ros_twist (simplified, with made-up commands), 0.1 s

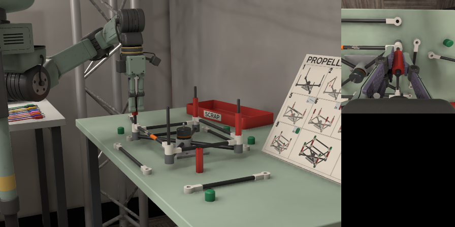R 479 -201 124, 0 0 -100, 22 98 0, 16. Base. Camera -239 -1395 389, 57 80 -21, 81 -58 -3

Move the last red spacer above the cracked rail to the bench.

twist: {linear: {x: -0.004, y: 0.000, z: 0.147}, angular: {x: 0.00, y: 0.00, z: 0.00}}
gripper: {position: 0.000}
cmd_vel: {linear: {x: 0.000, y: 0.000}, angular: {z: 0.00}}
